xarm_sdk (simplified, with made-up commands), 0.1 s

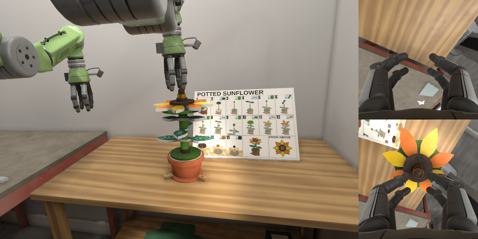R 516 -15 329, 0 0 -100, -76 -65 0, 36, tips 18 -26 147, 18 26 147, -18 26 147, -18 -26 146. L 444 363 259, 0 0 -100, -77 -64 0, 44, tips 19 30 146, 18 -30 147, -18 -30 146, -18 30 146. Base. Camera -102 -366 402, 84 47 -26, 47 -88 -7
right.set_servo_cartesian([516.0, -14.9, 329.4, 179.9, 0.0, -49.7])
right.set_gripper_position(240)
right.move_thumb(18.3, -25.8, 146.9)
right.move_index(18.4, 25.9, 146.6)
right.move_middle(-18.4, 26.1, 146.7)
right.move_ring(-18.4, -25.8, 146.4)
left.set_servo_cartesian([443.9, 362.6, 258.6, 179.8, 0.0, -49.9])
left.set_gripper_position(294)
left.move_thumb(18.5, 29.9, 146.3)
left.move_index(18.4, -29.7, 146.5)
left.move_middle(-18.4, -30.0, 146.5)
left.move_ring(-18.4, 29.6, 146.4)
base.move(0.0, 0.0, 0.0)

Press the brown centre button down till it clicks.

right.set_servo_cartesian([515.2, -14.8, 317.8, 180.0, 0.0, -49.7])
right.set_gripper_position(242)
right.move_index(18.4, 26.2, 146.6)
right.move_middle(-18.4, 26.1, 146.8)
right.move_ring(-18.4, -26.1, 146.5)
left.set_servo_cartesian([443.9, 362.4, 258.7, 179.8, 0.0, -49.9])
left.set_gripper_position(295)
left.move_thumb(18.5, 30.0, 146.2)
left.move_index(18.4, -29.5, 146.3)
left.move_middle(-18.4, -30.4, 146.4)
left.move_ring(-18.4, 29.3, 146.3)
